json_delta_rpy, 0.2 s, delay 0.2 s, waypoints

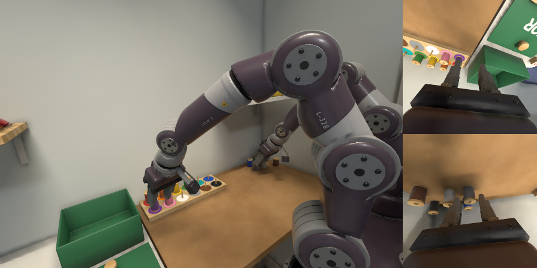R 510 -184 860, 56 0 -83, -1 100 0, 41. L 413 374 942, 46 9 -88, -18 98 1, 41. Base. Camera -58 519 1246, 81 -52 -25, -55 -83 -7

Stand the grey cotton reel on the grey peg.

{"right": {"position": {"x": 14.7, "y": -1.5, "z": -17.9}, "rotation": {"roll": -0.4, "pitch": 0.4, "yaw": -0.1}}, "left": {"position": {"x": 0.3, "y": 0.0, "z": -0.1}, "rotation": {"roll": 0.2, "pitch": -0.3, "yaw": -0.3}}}
